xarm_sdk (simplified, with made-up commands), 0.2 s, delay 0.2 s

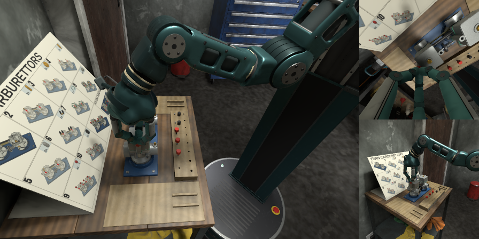R 507 -222 146, 0 0 -100, -96 29 -1, 0, tips 0 -6 153, 6 4 152, -5 3 151. Base. Camera 657 40 520, -52 -46 -72, -72 69 8
arm.set_servo_cartesian([506.8, -221.5, 146.1, -179.7, -0.2, -106.8])
arm.set_gripper_position(0)
arm.move_thumb(0.0, -6.5, 152.8)
arm.move_index(6.5, 3.7, 151.6)
arm.move_middle(-5.0, 2.9, 151.4)
base.move(0.0, 0.0, 0.0)

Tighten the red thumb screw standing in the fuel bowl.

arm.set_servo_cartesian([507.0, -221.6, 152.2, -179.9, -0.2, -95.8])
arm.set_gripper_position(145)
arm.move_thumb(0.0, 16.6, 138.9)
arm.move_index(-18.4, -11.2, 131.6)
arm.move_middle(21.0, -12.1, 131.3)
